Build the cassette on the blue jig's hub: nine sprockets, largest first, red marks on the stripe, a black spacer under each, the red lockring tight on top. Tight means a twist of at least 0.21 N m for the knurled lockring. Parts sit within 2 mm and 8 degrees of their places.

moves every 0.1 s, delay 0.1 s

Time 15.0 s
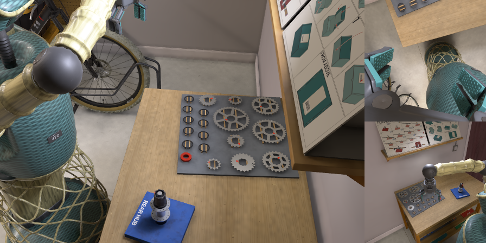C542 R455662555500600500437500422112e426631442

hold
B500500504
B500500515
B500500530
R500500502 B500500544
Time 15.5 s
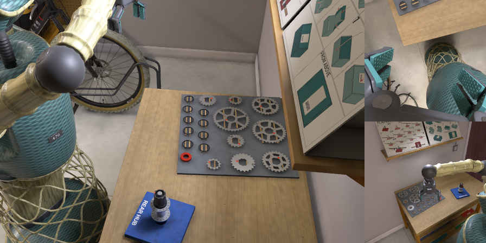C542 R454662558500600500439500420112e427631444

B500500554
B500500563
B500500569
R500500501 B500500573
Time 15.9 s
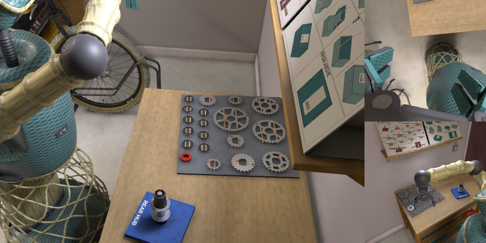C542 R447661576499600500454500411112e439631457

B500500572
B500500567
B500500560
R500500499 B500500549
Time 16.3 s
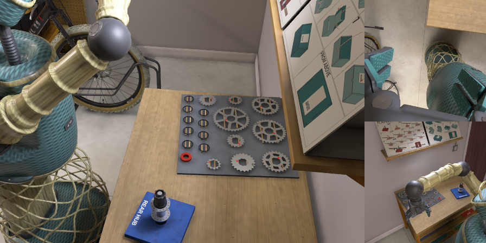C542 R434662596500600500474500404112e452631479

B500500536
B500500523
hold
R501500499
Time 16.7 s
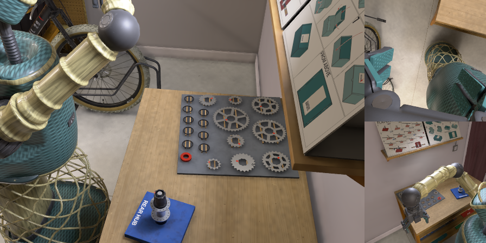C542 R427662604500600500483500401112e457631491

hold
R500500499
hold
hold
hold
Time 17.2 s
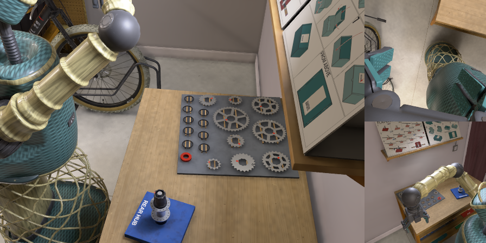C542 R427662603500600500483500401112e457631491

R500498500
R500492500e500492500
R500484500e500484500
R499478500e500479500
R499475500e499477501
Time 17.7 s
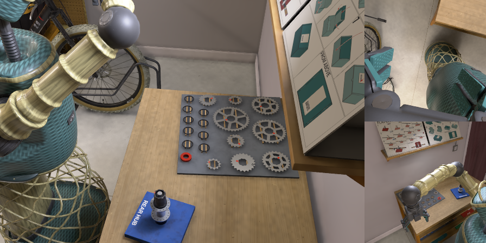C542 R428658603499600500483500401112e457627491

R500475500e499477500
R500477500e499478500
R500479500e500479500
R500480500e500479500
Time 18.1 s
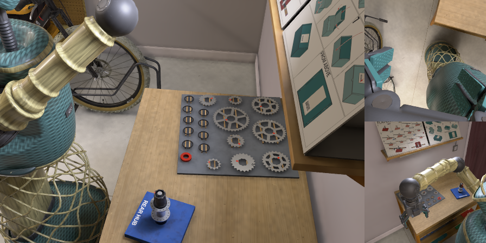C542 R427647603499600500483500401112e457617491

R500480500e500479500
R500479500e500479500
R499480500e501480500
R499486500e502482500
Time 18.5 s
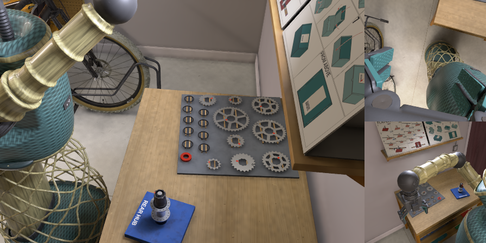C542 R428638603499600500483500401112e457608491

R500493500e502489500
hold
hold
hold
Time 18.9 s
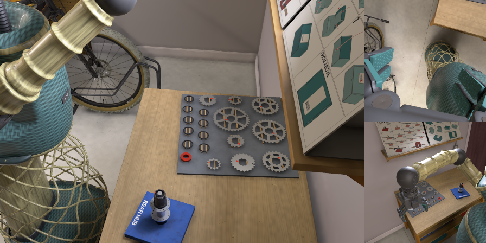C542 R427634603500600500483500401112e458603491

hold
R506509496500503500500e497494490
R514520491500506500500e495490480
R521528486500508500500e501497476
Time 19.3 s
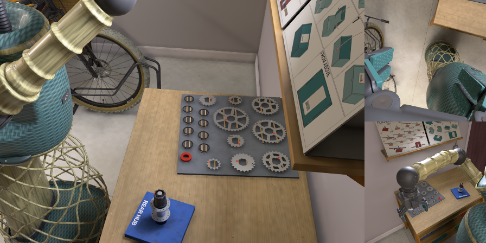C542 R428635603499600500483500402112e457602489

R526534483500510500487
R529539482501513500500
R528539482501515500500
R527538481500515500500
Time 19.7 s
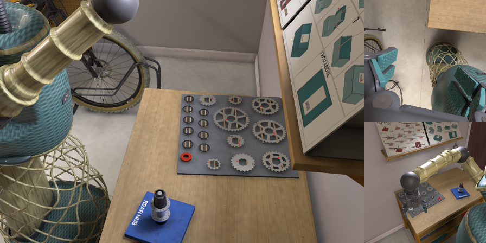C542 R439651596499600500466500406099e460604478

R527538482500515500488
R528539483500515499500
R529539482500516499485
R528539481500516500500
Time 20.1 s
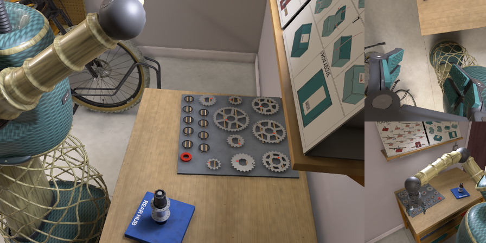C542 R451668588500600500445500416087e464610469

R528539481500515500500
R528539482500515500500
R528539482500515499488
R528539482500515499500
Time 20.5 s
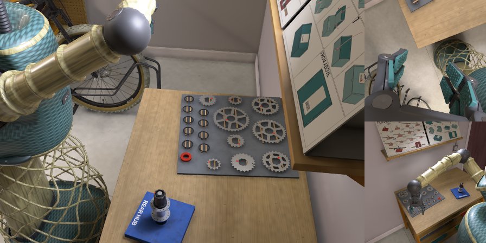C542 R463686580499600500427500431074e468616460

R528538482500516500486
R528538482500516500500
R528539482500515499500
R528539481500515499500
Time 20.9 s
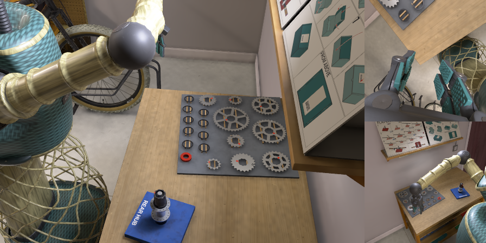C542 R475703572499600500413500451049e471622454

R528538481500515500500
R529538481500515500500
R529538481500515499500
R529537481500515499500
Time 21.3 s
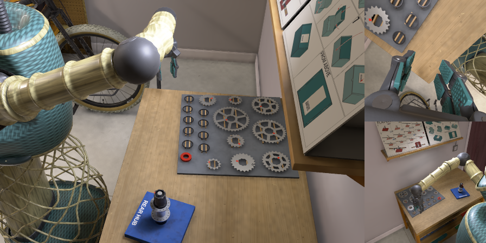C542 R488720563499600500404499472049e474629449

R529536481500515499500
R530535481500514499500
R529533481500512500500
R524526484500509500500
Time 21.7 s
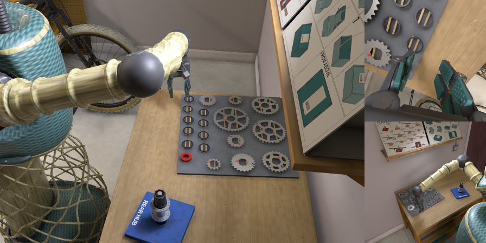C542 R501737555500600500400500494049e476637445

R518517488500507499500
R509508494
hold
hold
